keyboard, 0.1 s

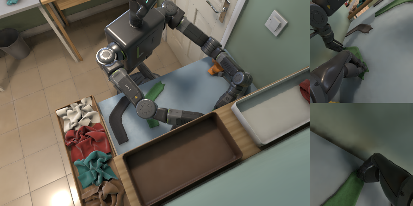R 282 1026 169, 0 100 1, 32 1 -95, 0, tips 15 38 125, 20 52 126, 8 50 127, -12 47 122, -28 49 109. L 325 1027 402, -4 100 -6, 63 7 77, 0, tips 14 -49 123, 24 -48 125, 3 -47 125, -13 -49 122, -28 -51 109. Base. Camera 1043, -3 92 40, 100 3 0

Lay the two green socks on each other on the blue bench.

L> z13 thumb -1 10 1 index 0 -3 0 ring 1 2 -1 little 1 3 -1
